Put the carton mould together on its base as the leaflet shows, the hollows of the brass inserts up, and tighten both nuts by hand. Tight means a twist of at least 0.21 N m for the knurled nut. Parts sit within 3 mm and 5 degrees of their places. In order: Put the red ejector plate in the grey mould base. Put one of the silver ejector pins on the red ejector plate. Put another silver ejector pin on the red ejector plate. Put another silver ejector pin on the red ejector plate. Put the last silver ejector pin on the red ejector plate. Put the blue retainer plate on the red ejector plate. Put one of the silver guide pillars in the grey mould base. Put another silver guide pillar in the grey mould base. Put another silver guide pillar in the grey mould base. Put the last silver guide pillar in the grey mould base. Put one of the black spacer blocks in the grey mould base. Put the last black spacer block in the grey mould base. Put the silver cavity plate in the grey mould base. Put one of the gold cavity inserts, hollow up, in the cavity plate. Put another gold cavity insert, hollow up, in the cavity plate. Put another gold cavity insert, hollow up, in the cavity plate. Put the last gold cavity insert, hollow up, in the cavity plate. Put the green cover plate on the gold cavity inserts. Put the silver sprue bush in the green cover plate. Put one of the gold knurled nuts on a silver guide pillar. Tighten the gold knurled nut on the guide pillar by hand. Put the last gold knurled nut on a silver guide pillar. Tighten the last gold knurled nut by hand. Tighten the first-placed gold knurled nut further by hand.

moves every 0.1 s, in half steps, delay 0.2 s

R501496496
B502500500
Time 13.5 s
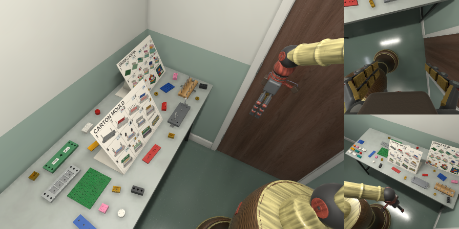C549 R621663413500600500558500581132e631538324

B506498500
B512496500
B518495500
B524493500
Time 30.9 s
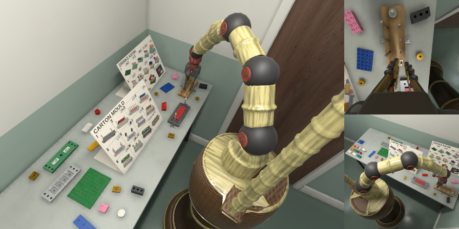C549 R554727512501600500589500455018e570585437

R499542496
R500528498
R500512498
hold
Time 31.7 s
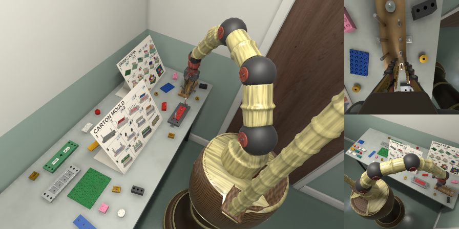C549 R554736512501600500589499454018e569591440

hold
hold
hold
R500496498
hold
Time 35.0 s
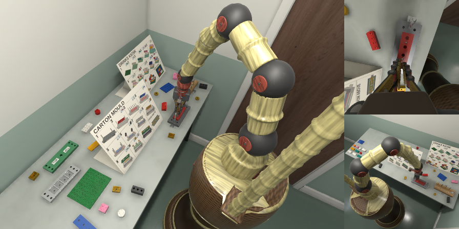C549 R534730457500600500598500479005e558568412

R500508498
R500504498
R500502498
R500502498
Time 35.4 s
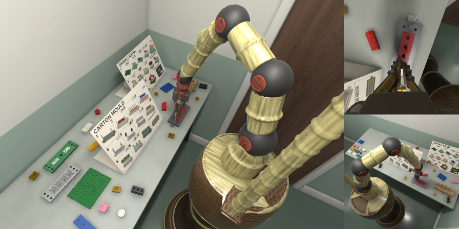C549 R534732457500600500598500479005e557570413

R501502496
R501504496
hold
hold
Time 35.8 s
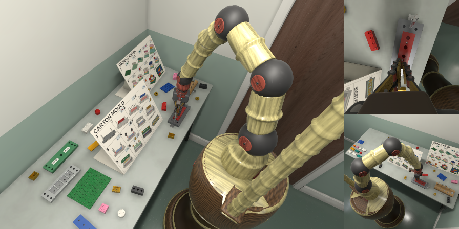C549 R534733457500600500598500479005e557571414

R500498498
hold
R500498498500500500510
hold
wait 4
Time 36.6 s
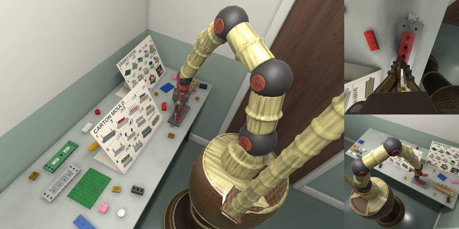C549 R534733457500600500598500479007e556571414

hold
hold
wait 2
R502476499
R503452503
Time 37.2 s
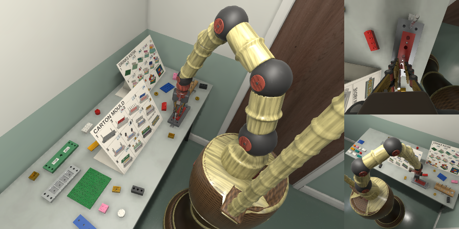C549 R534733457500600500598500479016e556571414

R507428520
R515420539
R524428563
R532446580
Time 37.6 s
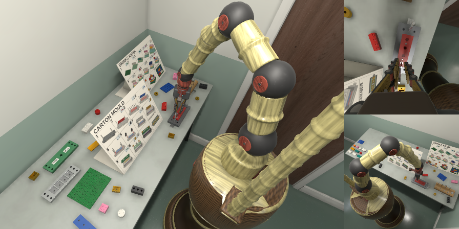C549 R535725459500600500598500480016e559566410

R535466591
R536478595
R539488594
R539492594502500499500
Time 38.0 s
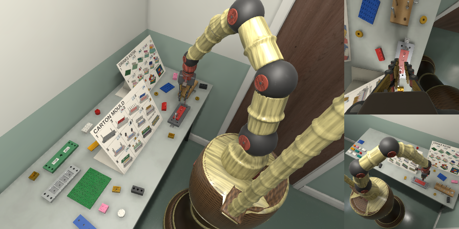C549 R540713475500600500598500479016e565563413

R539498594
R536502595
R535512593
R536522589
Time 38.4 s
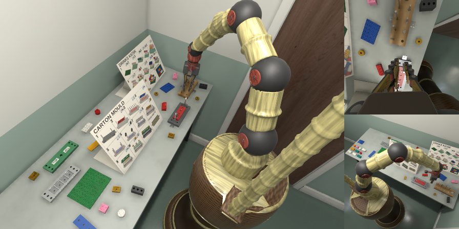C549 R549712496500600499598500480016e569569424

R532538578
R525550564
R516550537
R507540514
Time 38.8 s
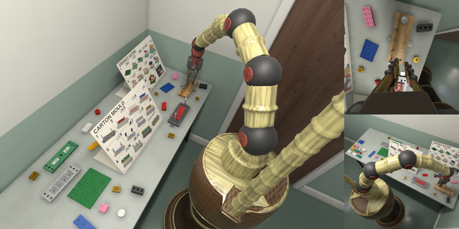C549 R556718516500600499598499479016e572581436

R500520500
hold
hold
hold
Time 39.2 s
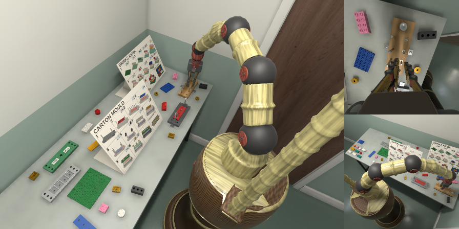C549 R558727521500600499598499479016e573590442

R500518498
R500538500
R500544498
R500530498
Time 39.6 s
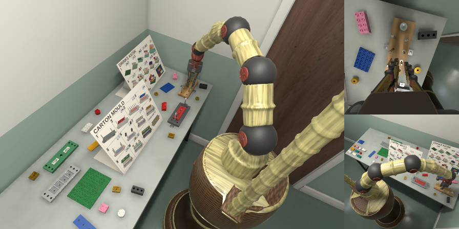C549 R558728521500600500598500479016e573590442

R501514494
hold
hold
R499496498500500500484
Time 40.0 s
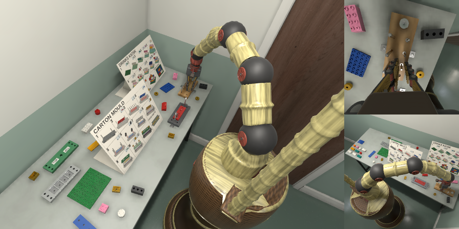C549 R558736521501600500598499479016e572596444

hold
hold
hold
hold
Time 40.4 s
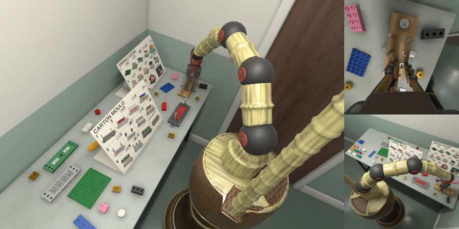C549 R558736521501600500598499479016e572596444

hold
hold
hold
hold
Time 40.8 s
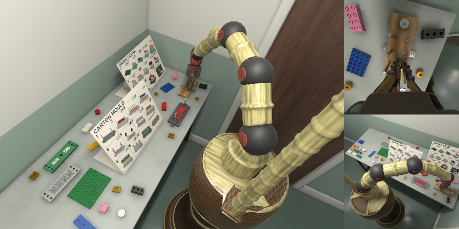C549 R558736521501600500598499479005e572596444

hold
R501474496
R500446492
R495418480
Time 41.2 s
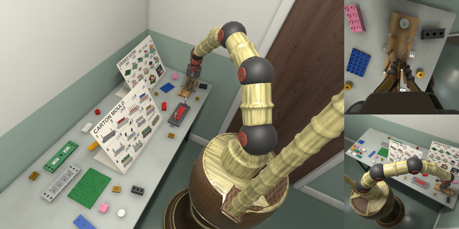C549 R558736521501600500598499479005e572595444

R488406464
R481410444
R475424426
R469446410
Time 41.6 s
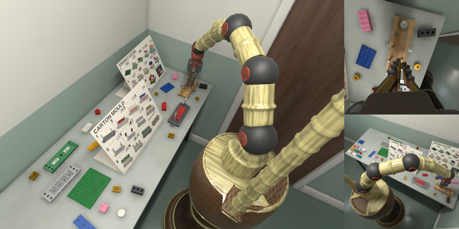C549 R557721518500600501598500479005e572584438

R464464403
R464484396
R464494396
R464504394
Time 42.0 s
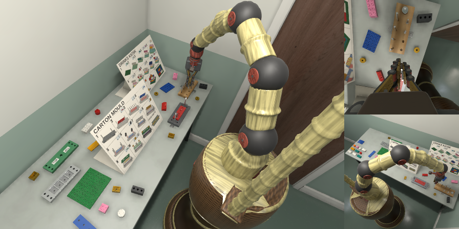C549 R550710500501600501598500479005e570569424

R464510396
R467526401
R469542410
R479562435
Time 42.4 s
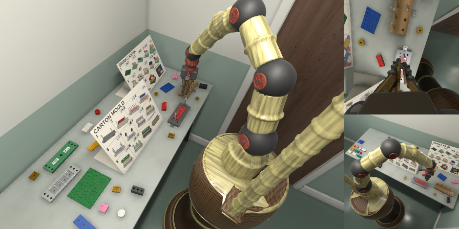C549 R542710478501600501598499479005e566562413

R487574462
R496566483
R499544496
R502520499
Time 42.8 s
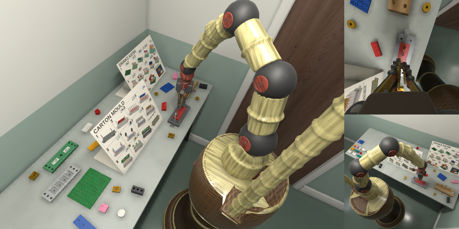C549 R537723464501600500598499479005e561566413

hold
hold
hold
R499502498
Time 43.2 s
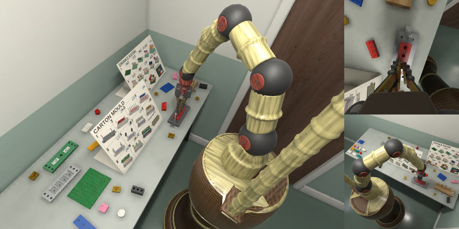C549 R537730464500600500598500480005e560570416

R499508498
R501506496
R500502498
R500502498
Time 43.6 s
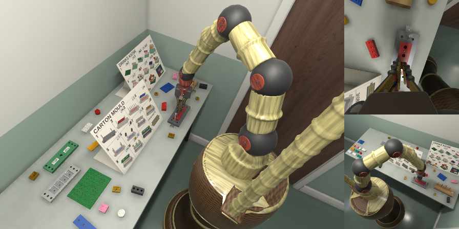C549 R537731464501600500598499480005e559571416

R501502496
R501504496
R500504498
R500502498
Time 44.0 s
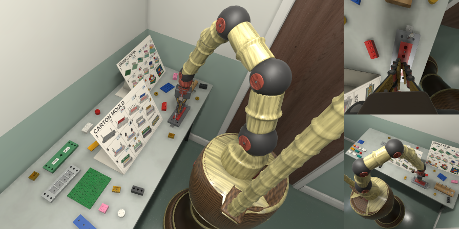C549 R537732464500600500598500480005e559572417

hold
hold
R501498496500500500510
hold
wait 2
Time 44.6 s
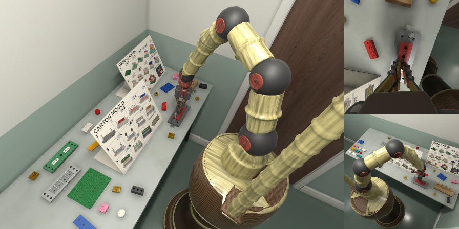C549 R537733464500600500598500480005e559572417

hold
hold
hold
hold
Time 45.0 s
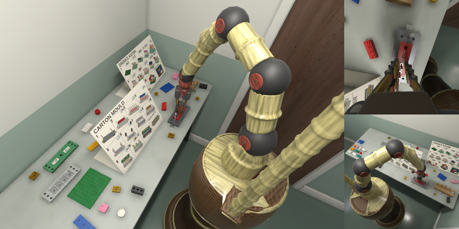C549 R537733464500600500598499480016e559573417

R502474499
R503450505
R509426523
R517420541
R527430566
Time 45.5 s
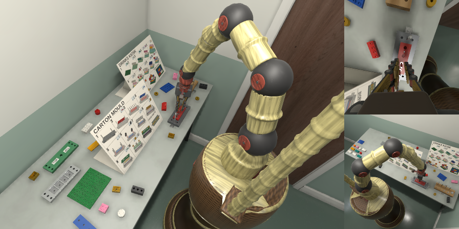C549 R538727465500600500598500480016e560569415

R533448584
R536466595
R538478598
R540486596
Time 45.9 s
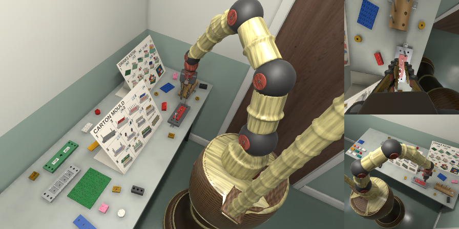C549 R543714480500600500598500480016e566564415

R540492596
R538498596
R538504596
R538512596
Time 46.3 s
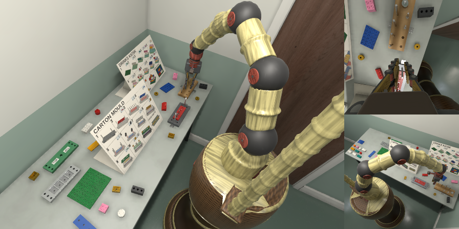C549 R552712502500600499598500480016e570570426

R537522592
R533536582
R526548568
R517550541
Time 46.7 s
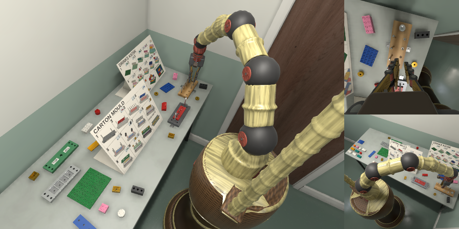C549 R560716523500600499598499479016e574583438

R508542516
R502522500
hold
hold
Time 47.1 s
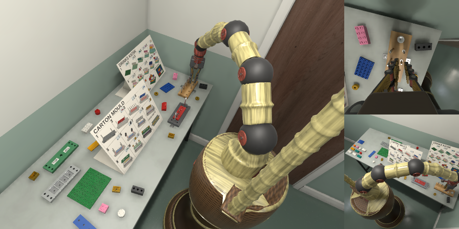C549 R563727531501600499598499479016e575595446

R499496496502500500500
hold
hold
R500518498
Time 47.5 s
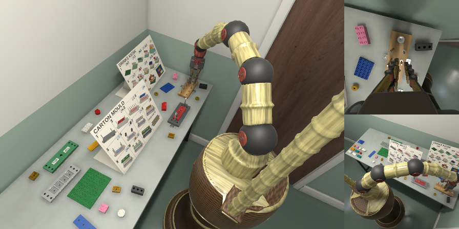C549 R563727531500600500598500479016e575595446

R500538498
R501544496
R500530498
R501514496
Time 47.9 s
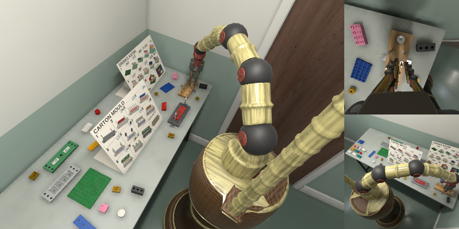C549 R563733531500600500598500479016e575598447

hold
hold
R499496498500500500484
R499496498
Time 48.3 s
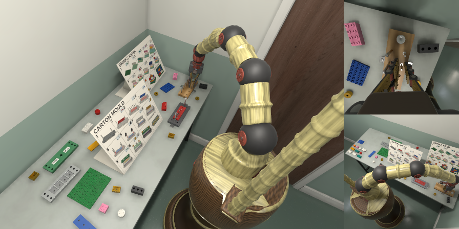C549 R563736531500600500598500479016e575601448

R500496498
hold
hold
hold
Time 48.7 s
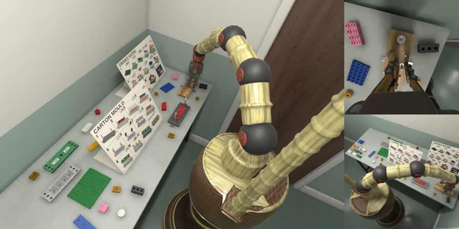C549 R563736531500600500598500479015e575601449

hold
hold
hold
hold
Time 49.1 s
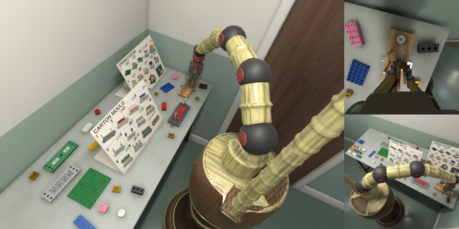C549 R563736531500600500598500479005e575601449

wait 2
R501474496
R499448494
R497418489
R495404478
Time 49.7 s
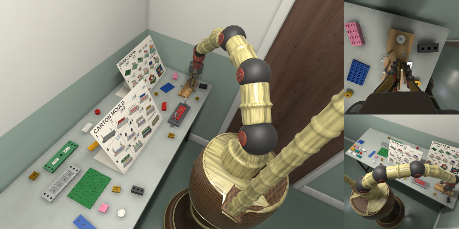C549 R563735531500600500598500479005e575600448

R488400466
R482414448
R473444425
R469472410
